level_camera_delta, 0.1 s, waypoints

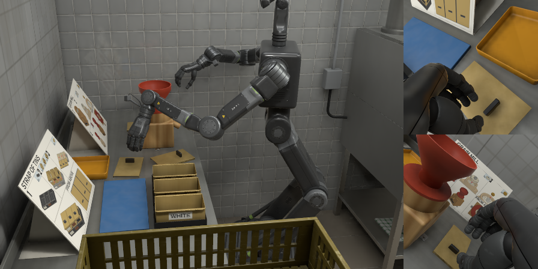R -91 661 2108, -33 93 -13, -87 -36 -34, 30, tips 15 25 124, 21 70 125, 4 69 125, -12 70 121, -27 72 109. L -296 804 1686, -16 96 22, 32 -16 93, 22, tips 15 -28 124, 21 -65 125, 4 -65 125, -13 -66 122, -28 -68 109. Base. Camera 900, 0 41 91, 100 -1 0

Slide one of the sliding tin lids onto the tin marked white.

R500500500500499500499t500499500i500500500m500499500r500499500l500500500 L490514500505482499499t500500500i500500500m500500500r500500500l500500500 B500501500
